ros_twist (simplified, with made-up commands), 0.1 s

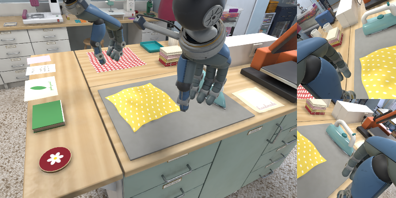R 656 -159 1060, 1 1 -100, 95 -31 0, 44, tips 27 38 197, 37 106 199, 7 109 199, -22 110 194. L 830 214 1057, -1 -1 -100, -92 39 0, 42, tips 27 -39 197, 37 -106 199, 7 -109 199, -22 -111 194. Camera 167 -178 1382, 78 24 -58, 33 -94 5

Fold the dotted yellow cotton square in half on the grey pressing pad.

right_twist: {linear: {x: 0.032, y: 0.106, z: 0.011}, angular: {x: -0.02, y: 0.06, z: -0.04}}
right_gripper: {position: 0.045}
right_thumb: {thumb_x: 0.001, thumb_y: -0.026, thumb_z: -0.010}
right_index: {index_x: 0.000, index_y: 0.000, index_z: 0.000}
right_middle: {middle_x: 0.000, middle_y: 0.000, middle_z: 0.000}
right_ring: {ring_x: 0.000, ring_y: 0.000, ring_z: 0.000}
left_twist: {linear: {x: 0.016, y: -0.008, z: 0.004}, angular: {x: -0.02, y: -0.01, z: -0.10}}
left_gripper: {position: 0.045}
left_thumb: {thumb_x: 0.001, thumb_y: 0.013, thumb_z: -0.013}
left_index: {index_x: 0.000, index_y: 0.000, index_z: 0.000}
left_middle: {middle_x: 0.000, middle_y: 0.000, middle_z: 0.000}
left_ring: {ring_x: 0.000, ring_y: 0.000, ring_z: 0.000}
